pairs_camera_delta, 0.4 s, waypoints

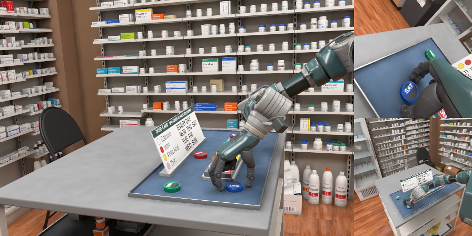R 146 169 916, 5 97 22, -100 7 -7, 57, tips 15 10 124, 23 82 125, 6 83 125, -10 40 66, -22 39 59. Base. Camera 379, -5 -98 -21

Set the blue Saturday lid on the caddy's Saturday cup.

position x=+0 y=-1 z=+0 rotation rx=+0.2 ry=+0.1 rz=-0.4 grip=-12 thumb thumb_x=+0 thumb_y=+6 thumb_z=+0 index index_x=+0 index_y=-5 index_z=+0 middle middle_x=+0 middle_y=-7 middle_z=+0 ring ring_x=+0 ring_y=+0 ring_z=+0 little little_x=+0 little_y=+0 little_z=-1 | base forward=+0 left=+0 turn_left=+0.0
